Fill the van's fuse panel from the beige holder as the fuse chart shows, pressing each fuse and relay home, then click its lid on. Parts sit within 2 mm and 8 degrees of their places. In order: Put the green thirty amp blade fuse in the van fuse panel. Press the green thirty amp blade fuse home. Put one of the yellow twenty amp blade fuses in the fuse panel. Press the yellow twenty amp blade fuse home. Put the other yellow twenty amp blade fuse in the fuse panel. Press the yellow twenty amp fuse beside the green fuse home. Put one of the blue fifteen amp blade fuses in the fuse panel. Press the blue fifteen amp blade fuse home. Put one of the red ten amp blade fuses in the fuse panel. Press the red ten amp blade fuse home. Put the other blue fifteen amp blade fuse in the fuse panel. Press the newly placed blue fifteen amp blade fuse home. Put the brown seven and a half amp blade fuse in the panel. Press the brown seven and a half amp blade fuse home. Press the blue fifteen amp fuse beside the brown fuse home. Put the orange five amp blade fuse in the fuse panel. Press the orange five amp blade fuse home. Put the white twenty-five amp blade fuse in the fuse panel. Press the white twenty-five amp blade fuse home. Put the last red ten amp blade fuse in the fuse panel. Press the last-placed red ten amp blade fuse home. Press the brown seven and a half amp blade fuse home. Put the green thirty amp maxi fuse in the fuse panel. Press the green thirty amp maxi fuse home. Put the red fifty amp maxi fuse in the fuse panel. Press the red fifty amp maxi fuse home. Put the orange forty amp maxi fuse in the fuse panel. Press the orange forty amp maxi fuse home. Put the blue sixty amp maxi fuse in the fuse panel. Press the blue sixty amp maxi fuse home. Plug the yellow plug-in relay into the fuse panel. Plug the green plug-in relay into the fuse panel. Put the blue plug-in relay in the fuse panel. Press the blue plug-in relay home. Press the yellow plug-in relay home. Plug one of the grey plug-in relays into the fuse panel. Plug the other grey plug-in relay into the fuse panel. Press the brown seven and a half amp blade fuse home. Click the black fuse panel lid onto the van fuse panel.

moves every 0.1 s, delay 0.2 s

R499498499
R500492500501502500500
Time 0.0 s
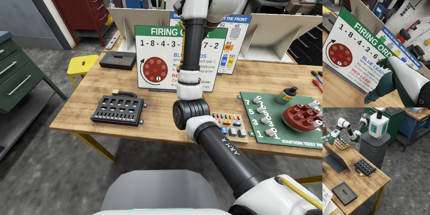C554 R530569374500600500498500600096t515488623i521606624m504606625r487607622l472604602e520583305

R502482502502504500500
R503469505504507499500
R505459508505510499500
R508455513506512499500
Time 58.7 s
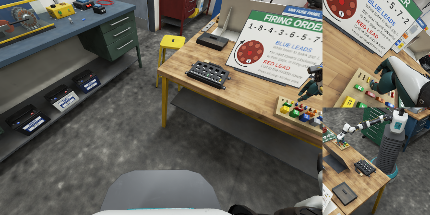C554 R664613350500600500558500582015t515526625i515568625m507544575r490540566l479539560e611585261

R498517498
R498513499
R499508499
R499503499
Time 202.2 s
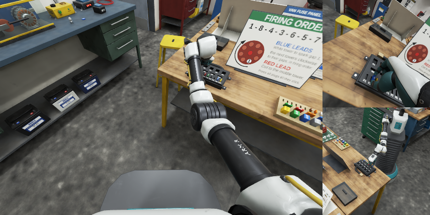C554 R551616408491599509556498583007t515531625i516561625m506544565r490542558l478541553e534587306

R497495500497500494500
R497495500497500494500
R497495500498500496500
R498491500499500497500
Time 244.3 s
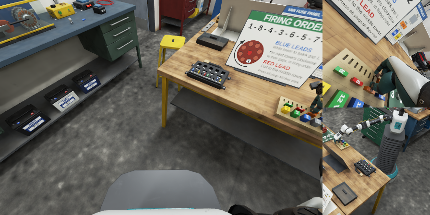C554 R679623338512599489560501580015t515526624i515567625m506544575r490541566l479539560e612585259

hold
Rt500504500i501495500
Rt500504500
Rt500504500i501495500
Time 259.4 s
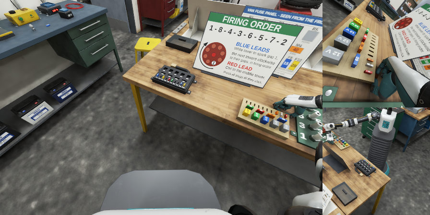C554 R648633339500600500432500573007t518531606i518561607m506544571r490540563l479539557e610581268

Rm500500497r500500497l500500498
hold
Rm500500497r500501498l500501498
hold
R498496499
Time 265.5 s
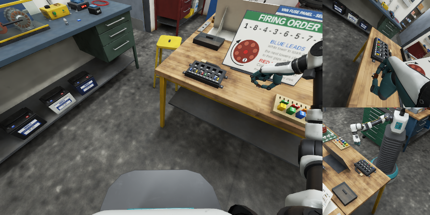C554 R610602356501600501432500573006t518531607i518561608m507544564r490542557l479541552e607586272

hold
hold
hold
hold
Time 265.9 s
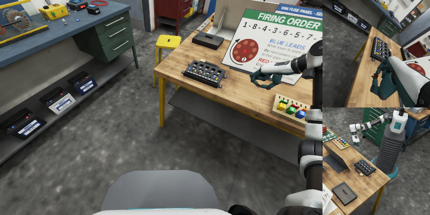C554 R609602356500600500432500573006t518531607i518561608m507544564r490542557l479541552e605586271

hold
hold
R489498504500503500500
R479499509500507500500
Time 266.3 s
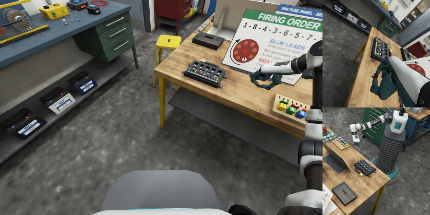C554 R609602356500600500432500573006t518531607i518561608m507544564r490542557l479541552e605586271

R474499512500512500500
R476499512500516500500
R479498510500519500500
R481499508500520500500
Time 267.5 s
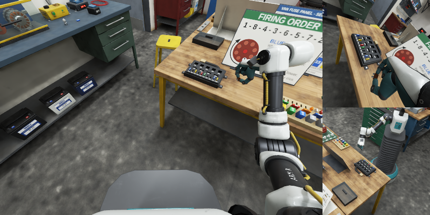C554 R590602367500600500493500600006t517531607i518561608m507544564r490543557l479541552e582603281

R488497506500520499500
R488497507500520499500
R488497507499520499500
R488497507500520500500
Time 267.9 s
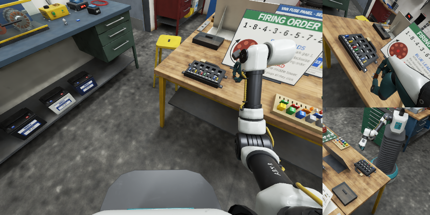C554 R585602370500600501521499598006t517531607i518561608m507544564r490543557l479541552e568606288

R489497506500520500500
R489497506500520500500
R489496507500520499500
R488496508500520499500
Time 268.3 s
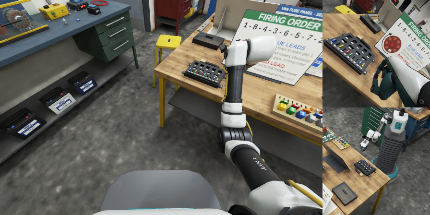C554 R581602373500600500545500590006t517531607i518561608m507544564r490543557l479541552e559605292

R488496508500520500500
R489495509500520500500
R490495510500520500500
R491496511500520500500
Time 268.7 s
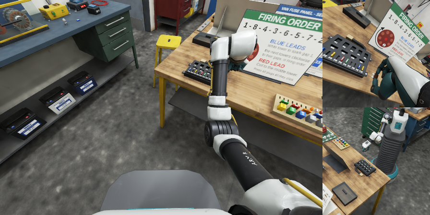C554 R577601376500600500568500573006t517531607i518561608m507544564r490543557l479541552e548602297

R496499511500520500500
R502503511500520499500
R507508508500519499500
R508513503500517500500
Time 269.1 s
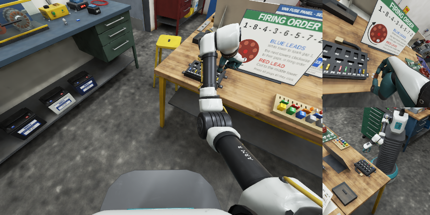C554 R574600381499600500586500552006t517531607i518561608m507544564r490543557l479541552e541595302

R507517500500514500500
R505518499500512500500
R502517499500508500500
R500514499500505500500
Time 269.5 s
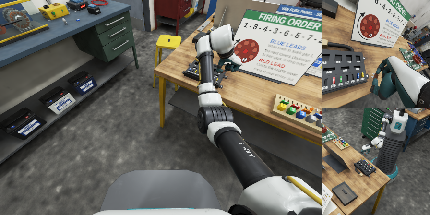C554 R578607383500600500596500528006t517531607i518561608m507544564r490543557l479541552e541592304

R499508499
R499502499
hold
hold
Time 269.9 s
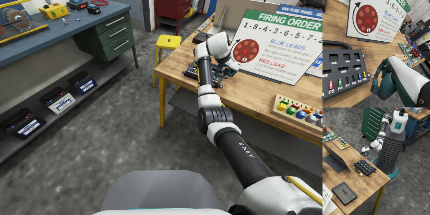C554 R578612383500600500598500521006t517531607i518561608m507544564r490543557l479541552e541592304

R500506499
R500513499
R499518499
R499517499501500500500
R499516499
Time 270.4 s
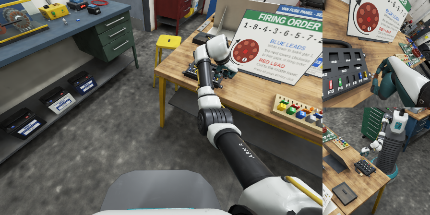C554 R579615383500600499598500522006t517531607i518561608m507544564r490543557l479541552e542594303

R499513499
R499509499
R499507499
hold
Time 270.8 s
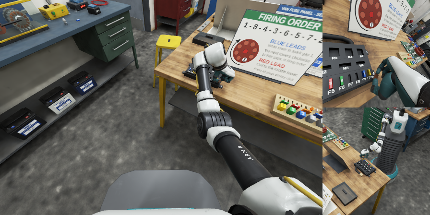C554 R579622383500600500598500522006t517531607i518561608m507544564r490543557l479541552e542596301

R499499499
hold
hold
hold
Ri500497499
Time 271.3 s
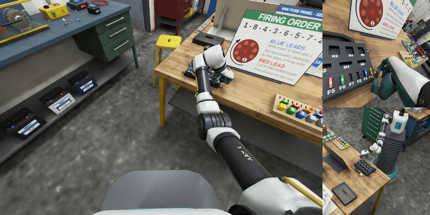C554 R579624383500600500598500522006t517531607i518561608m507544564r490543557l479541552e542597301

R499498499t500501500i500499500
Rt500499500i500501500
Rt500496500i500503500
Rt500494502i500506500
Rt500494501i499507500m500499505r500498503l500498502
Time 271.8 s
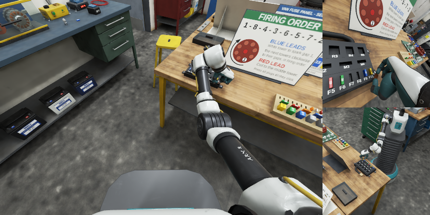C554 R579624383500600500598500522007t517531607i518562608m507544564r490543557l479541552e542597301

Rt500497500m500500506r500498504l501497503
Rm500500506r500499503l500499505
Rt500500499m500500505r500500502
R499496499m500500504r500500502l500500503
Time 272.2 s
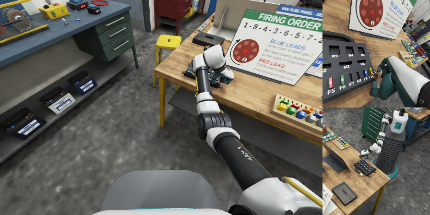C554 R578624383500600500598500522016t517525607i517569608m507544569r490541561l479538555e542597301

R499493499r500500502
R499488499r500500502l501500502
R499484499m500500501r500500502
R499480499r500500502
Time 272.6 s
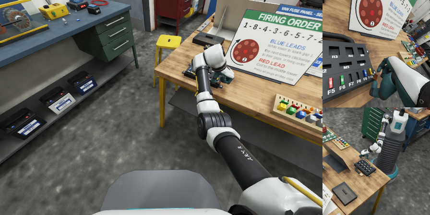C554 R578623383500600500598500522017t517525607i517569608m507544573r490541563l478539558e542597301

R499479499r500500502
R499484499
hold
hold
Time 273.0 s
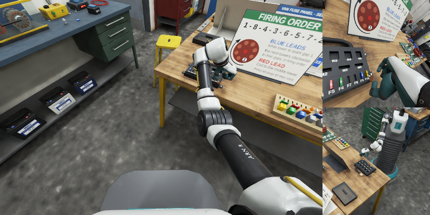C554 R578615383500600500598500522017t517525607i517569608m507544574r490541566l479539560e542594303

hold
R500498498504500501500
R500498497508500502500
R500499495512500502500
R500498495514500503500
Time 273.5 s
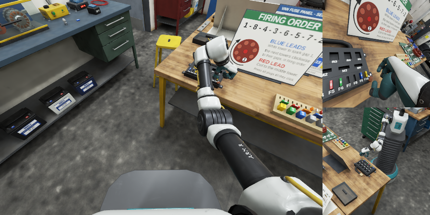C554 R578615383499600502598500522017t517525607i517569608m507544574r490541566l479539560e542594302

R500499495515500503500
R500498496515500503500
R500499495515500503500
R500499495515499504500
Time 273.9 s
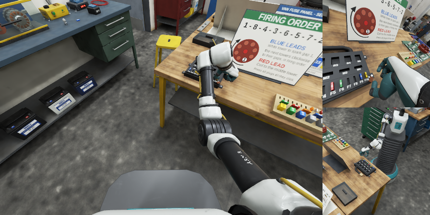C554 R579615383495597522598500522017t517525607i517569608m507544574r490541566l479539560e544605294

R500499495515499504500
R500499496516500503500
R500499496515500503500
R499500495515500503500
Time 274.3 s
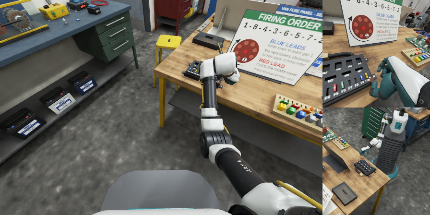C554 R579615382490590542597501523017t517525607i517569608m507544574r490541566l479539560e546613286

R499499495515500504500
R500499495516500504500
R500499496516500503500
R500500496515500503500
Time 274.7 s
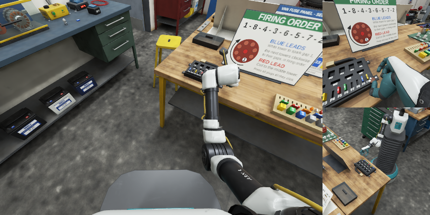C554 R579615381486580558597500523017t517525607i517569608m507544574r490541566l479539560e547618279

R499500496515499503500
R500500496515499503500
R500500497513500503500
R500499498511500503500
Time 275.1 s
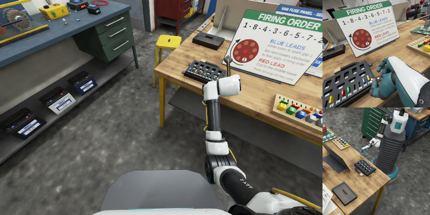C554 R579615381482563575597500523017t517525607i517569608m507544574r490541566l479539560e551624268

R499499498508500502500
R499499498506500501500
hold
hold
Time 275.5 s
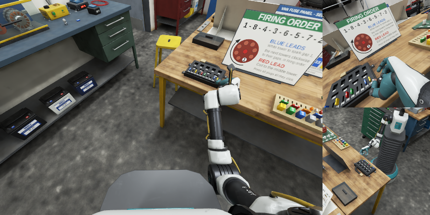C554 R579615380480552583597500523017t517525607i517569608m507544574r490541566l479539560e552626263

hold
Rt500500501i500501502
Rt501494508i499508510
Rt500482516i497522516
Rt499470515i498529513
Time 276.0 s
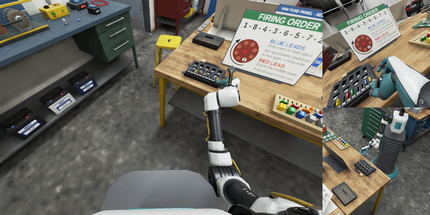C554 R579615380480550584597500523017t517524607i517570609m507544574r490541566l479539560e552626263

Rt500471508i500523505
Rt499481501i501514499
Rt498492499
hold
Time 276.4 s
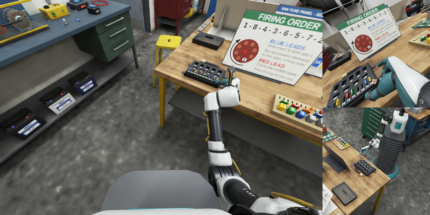C554 R579615380480550584597500523068t517490624i515603624m507544574r490541566l479539560e552626263

hold
Rt500503501i500494502
Rt500511501i500482502
Rt500511501
Rt500512500i500488500
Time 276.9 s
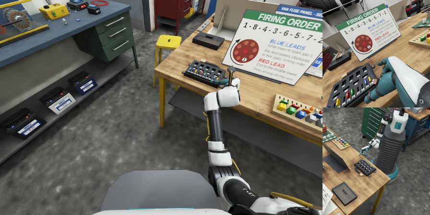C554 R579615380480550584597500523068t515490624i515602625m507544574r490541566l479539560e552626263

Rt500511500i500490500
Rt500512500i500489500
Rt500513500i500489500
Rt500511500i500488500
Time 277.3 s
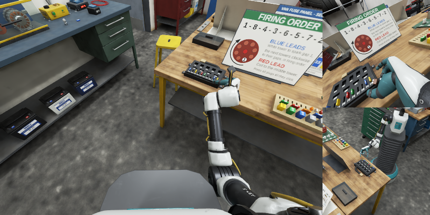C554 R579615380480550584597500523040t515508625i515581626m507544574r490541566l479539560e552626263

Rt500510500i500494500
Rt500509500i500495500
Rt500500499i500495499
Rt500501500i500498500
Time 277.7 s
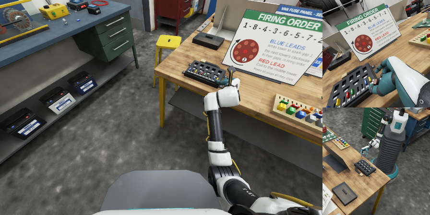C554 R579615380480550584597500523022t515521625i515571626m507544574r490541566l479539560e552626263

Rt500502500i500497500
Rt501508499i501494499m500500498r500500498l500500498
Rt500501500i500499500m499500500r500499500l499500500
Rt500501500i500502500l500500501
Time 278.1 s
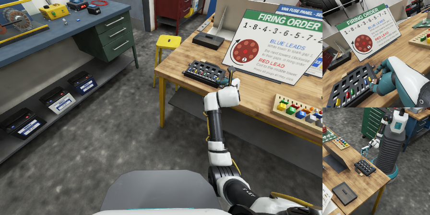C554 R579615380480550584597500523016t515524624i515566625m507544574r490541565l479539559e552626263

Rm500500501r500500501l500500501
hold
hold
R498504501
R498510503501500500500
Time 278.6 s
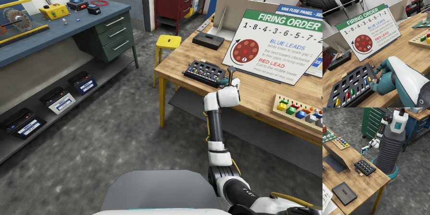C554 R579615380480550584597500523016t515524624i516568625m506544574r490540566l478539560e552626263

R498513503
R499512501
R499509500
R499506499
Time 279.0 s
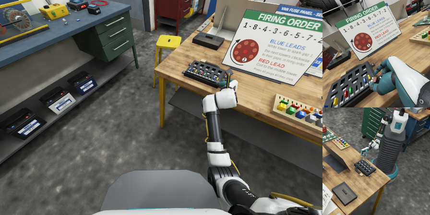C554 R579620382480550584597500523016t515524624i516568625m506544574r490540566l478539560e552627262

R499502499
hold
hold
hold
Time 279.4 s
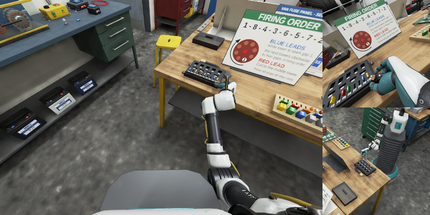C554 R579622382480550584597500523016t515524624i516568625m506544574r490540566l478539560e551627261

Rt500505500i500496500
hold
Rt500505500i500495500
Rt500504500i500495500
Rt499504500i500495500
Ri500495500
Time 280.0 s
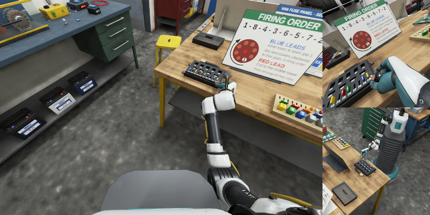C554 R579622382480550584597500523010t516529624i516564625m506544574r490540566l478539560e551627261

Rt500502499i500497499
Rt501507498i501493497m500500498r500500498l501500498
Rt501511497i502489496m500500497r500500497
Rt501511497m500500497l501500497
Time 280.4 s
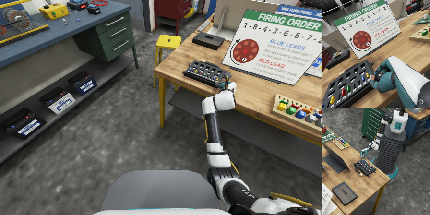C554 R579622382480550584597500523007t515530624i515561626m506544574r490540566l478539560e551627261

Rt501512497m500500497r500500497
Rm500500497r500500497l501500497
Rm500500497
Rm500500497r500500497l500500498
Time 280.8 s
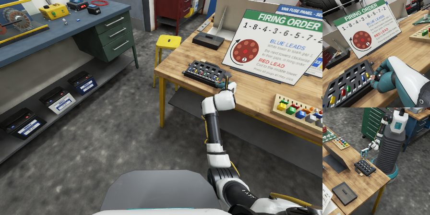C554 R579622382480550584597500523006t515531624i516561625m507544570r490540562l479539557e551627261

Rm500500497l500500498
Rm500500497r499501497l500500498
R499496499
R499495499m500500497l500501498
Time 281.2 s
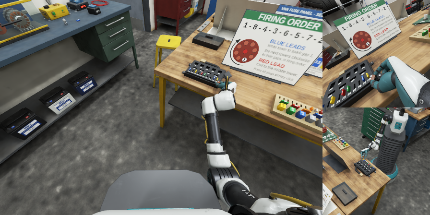C554 R579622382480550584597500523006t515532624i516561625m507544567r491540559l479539554e551627261

R499493500
R499492500m500501498r500501499l500501499
R499490499
R499489499
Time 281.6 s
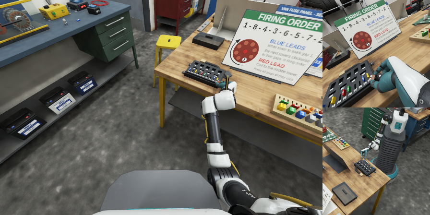C554 R579621382480550584597500523006t515532624i516561625m507544563r490541557l479540552e551627262

R499489499497499498500r500501499l500501499
R499490500493497495500
R499489500490495493500
R499488501489494492500
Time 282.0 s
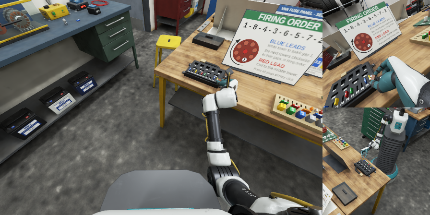C554 R579618382480551584597500524006t515532624i516561625m507545563r490542556l478541551e551626263

R498487501488494491500
R497488502487495490500
R496490503487495491500
R496493505487494491500
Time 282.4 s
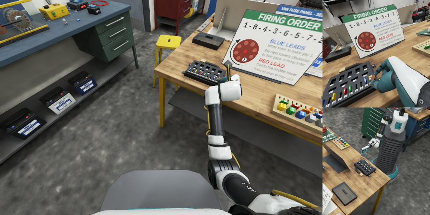C554 R579614382481567572594492533006t515532624i516561625m507545563r490542556l478541551e551623271

R496494505487494491500
R496495506487494491500
R495496506487494491500
R494497507487494491500
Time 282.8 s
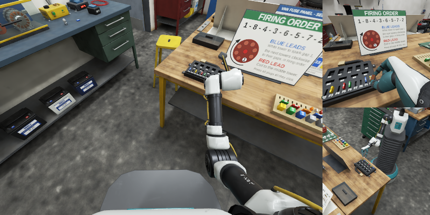C554 R578612384485581557590487542006t515532624i516561625m507545563r490542556l478541551e549618279

R493497507488494491500
R494497507488494490500
R494497507487494490500t502511497r500501500
R494498508487494491500
